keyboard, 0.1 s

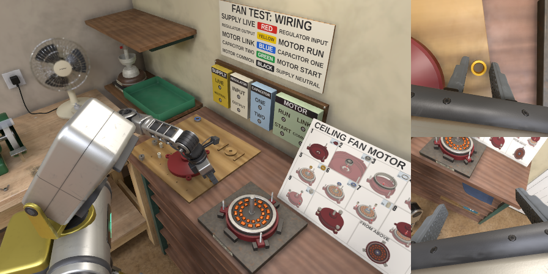R -60 569 248, 53 59 61, 85 -42 -33, 110. L -29 806 819, 35 93 13, 36 0 -93, 34. Base. Camera 831, -4 60 80, 100 7 0

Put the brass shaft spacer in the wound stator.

L> r1 x16
